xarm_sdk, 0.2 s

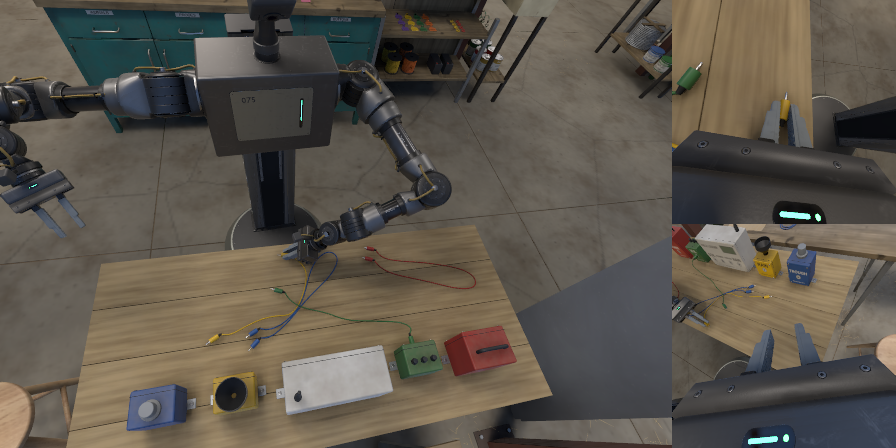R 368 -500 308, 66 38 -64, 50 -87 -1, 30. L 384 -9 16, -14 -67 -73, -98 21 0, 12. Camera 872 -90 1020, -48 23 -85, 25 96 12
right.set_servo_cartesian([368.1, -499.7, 308.0, -179.5, -50.0, 29.4])
right.set_gripper_position(236)
left.set_servo_cartesian([384.1, -9.1, 16.1, 179.8, -42.9, -101.9])
left.set_gripper_position(94)

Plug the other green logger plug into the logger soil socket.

right.set_servo_cartesian([367.8, -499.8, 308.1, -179.5, -50.0, 29.4])
left.set_servo_cartesian([384.2, -9.3, 15.9, 179.8, -42.9, -101.9])
left.set_gripper_position(241)
